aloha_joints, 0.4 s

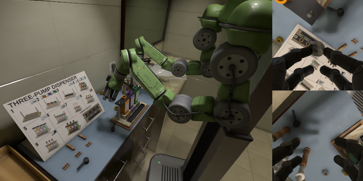R joints 15 -27 89 54 112 158 -29, 448 -296 184, 0 0 -100, -58 81 0, 60, tips 18 -38 146, 18 38 146, -18 38 146, -18 -38 147. L joints -16 -21 74 74 40 -128 -10, 535 90 225, 42 -2 -91, -31 94 -17, 17, tips 18 16 146, 18 -17 146, -18 -14 145, -18 12 145. Torso joints 764. Base. Camera 287 656 650, 15 -84 -52, -97 -22 8
[-0.284, -0.362, 1.285, 1.289, 0.700, -2.237, -0.173, 0.13, 0.018, 0.016, 0.146, 0.018, -0.017, 0.146, -0.018, -0.014, 0.145, -0.018, 0.012, 0.145, 0.260, -0.466, 1.554, 0.942, 1.949, 2.750, -0.503, 0.47, 0.018, -0.038, 0.146, 0.018, 0.038, 0.146, -0.018, 0.038, 0.146, -0.018, -0.038, 0.147, 0.764, 0.000, 0.000, 0.000]

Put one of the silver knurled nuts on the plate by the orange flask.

[-0.363, -0.415, 1.261, 1.347, 0.683, -2.192, -0.226, 0.01, 0.018, 0.012, 0.145, 0.018, -0.011, 0.145, -0.018, -0.013, 0.145, -0.018, 0.011, 0.145, 0.260, -0.465, 1.552, 0.942, 1.950, 2.749, -0.502, 0.48, 0.018, -0.038, 0.146, 0.018, 0.038, 0.146, -0.018, 0.038, 0.146, -0.018, -0.038, 0.147, 0.764, 0.000, 0.000, 0.000]
